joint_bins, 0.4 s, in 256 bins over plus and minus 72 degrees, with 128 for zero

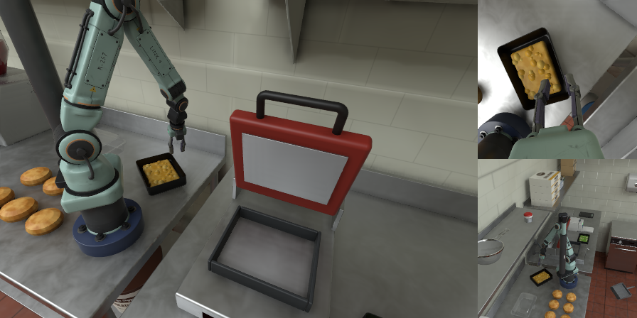R joints -13 22 12 136 -14 16 -65, 227 182 121, -4 32 -95, 100 6 -2, 26. Camera 135 -525 554, 35 75 -56, 92 -39 5

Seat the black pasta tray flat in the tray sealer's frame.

128 130 128 128 127 126 125 73
